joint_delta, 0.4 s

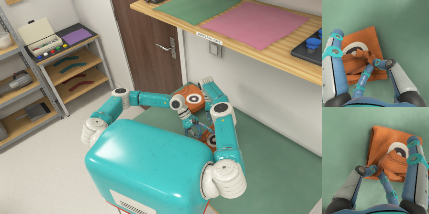R joints 91 1 -87 25 94 -107 -89, 513 -85 871, -29 -38 -88, -65 75 -11, 0, tips 0 -2 122, 79 0 120, 0 11 121, -79 0 120. L joints 69 33 -71 99 -82 55 -102, 379 -38 872, -21 -61 -76, -95 -5 31, 0, tips 0 1 121, 79 0 120, 0 -11 121, -84 0 118. Torso joints 412. Base. Camera -388 -381 1895, 60 42 -68, 46 -88 -14

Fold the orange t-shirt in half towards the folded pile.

R497529510554504515526534t500479501i516500490m500513502r483500489 L508501494504490503512534t500523502i516500489m500489501r489500490 B500500500
